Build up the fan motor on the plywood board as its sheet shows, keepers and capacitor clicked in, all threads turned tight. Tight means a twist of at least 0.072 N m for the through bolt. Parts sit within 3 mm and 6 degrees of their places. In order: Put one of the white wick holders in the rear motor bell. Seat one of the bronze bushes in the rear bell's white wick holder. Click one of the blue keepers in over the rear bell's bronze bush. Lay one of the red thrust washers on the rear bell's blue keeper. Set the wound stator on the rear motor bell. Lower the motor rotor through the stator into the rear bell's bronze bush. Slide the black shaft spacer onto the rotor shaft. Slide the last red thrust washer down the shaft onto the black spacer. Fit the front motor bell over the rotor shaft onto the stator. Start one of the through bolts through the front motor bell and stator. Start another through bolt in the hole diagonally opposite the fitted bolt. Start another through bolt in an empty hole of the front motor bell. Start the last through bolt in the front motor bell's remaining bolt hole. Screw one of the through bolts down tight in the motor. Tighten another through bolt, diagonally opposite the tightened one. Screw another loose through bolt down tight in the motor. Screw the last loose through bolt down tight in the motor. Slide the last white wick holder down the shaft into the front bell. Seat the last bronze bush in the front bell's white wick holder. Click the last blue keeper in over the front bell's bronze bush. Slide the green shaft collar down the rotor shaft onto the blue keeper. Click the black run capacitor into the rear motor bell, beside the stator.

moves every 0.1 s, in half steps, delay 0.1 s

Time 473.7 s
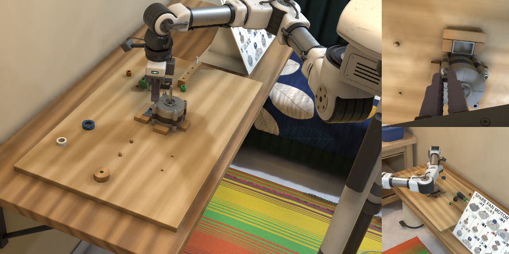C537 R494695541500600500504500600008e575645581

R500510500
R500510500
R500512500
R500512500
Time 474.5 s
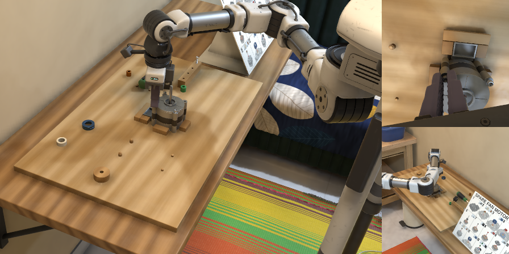C537 R494700541500600500504500600008e575647581

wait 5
R500500500500546500500
R500500500500592500500
R500500500500614500500
R500500500500614500500
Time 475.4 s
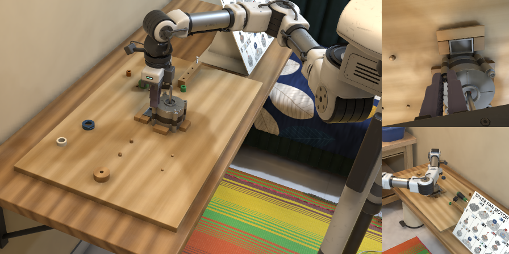C537 R494700541500600500535500594008e575646581

R500500500501614502500
R500500500501614502500
R500500500500614500500e503494501
R500500500500614500500
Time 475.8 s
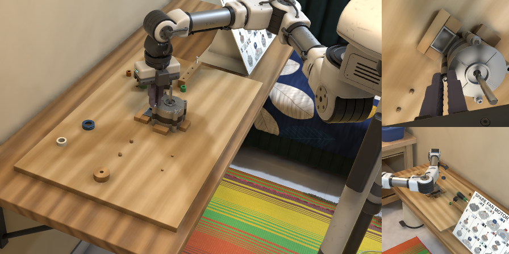C537 R494700541500600500593500537008e576644581

R500500500501616502500
R500500500501616502500
R500500500500614500500
R500500500500614500500
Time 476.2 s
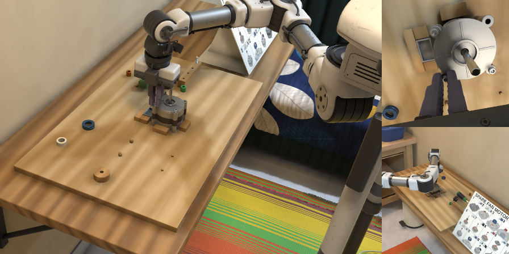C537 R494700541500600500590500456008e576642581

R500500500501614502500e502492499
R500500500501616502500
R500500500501616502500
R500498500500614500500
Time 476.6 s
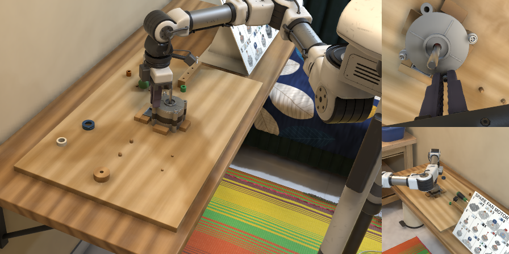C537 R494700541500600500527500404008e576640581

R500498500500614500500
R500498500501616502500
R500498500501616502500
R501498502500614500500e498486497
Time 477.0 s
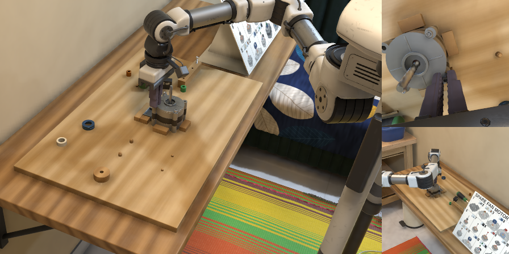C537 R494700541500600500447500415008e576636580

R501498502500614500500
R501498502500614500500
R501498502500616500500
R500498500500616500500
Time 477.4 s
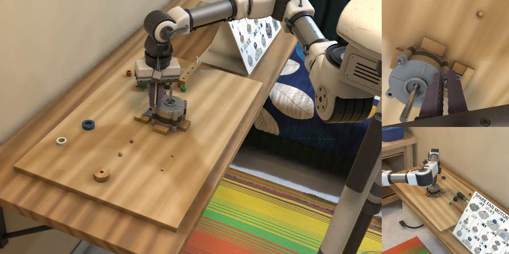C537 R494700541500600500402500483008e576632580

R501498502500614500500
R501498502500606500500e500482496
R501498502502568499500
R503498501502526499500
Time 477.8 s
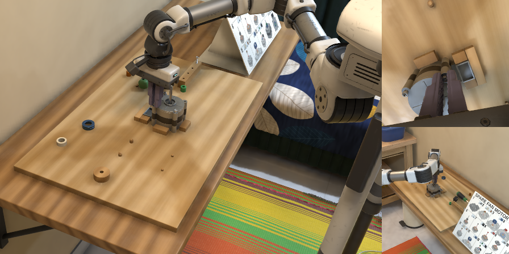C537 R494700541500600500420500560008e576628578

hold
R503498501500500500500
R500500500
hold
hold
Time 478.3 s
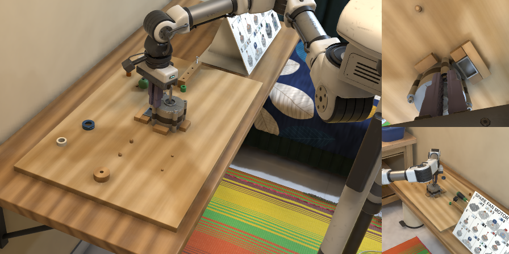C537 R494700541500600500428500569008e576627578

hold
R500500500500500500510
R500500500500500500508
hold
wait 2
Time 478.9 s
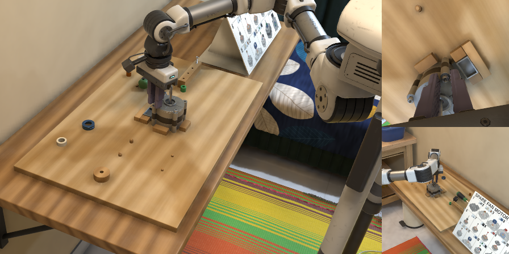C537 R494700541500600500428500569018e576627578

hold
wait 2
R503476501
R503452501500500500507
R503434505500496500500
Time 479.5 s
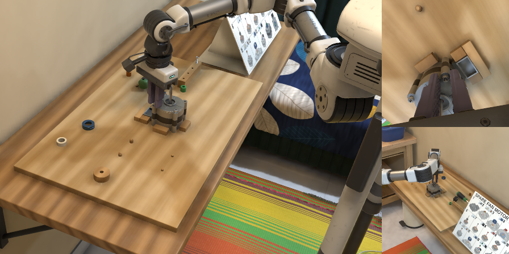C537 R494698541500600500428500569016e576626578

R505426513500488500500
R511420531500470500500
R516424548500452500500
R523454563499438498500
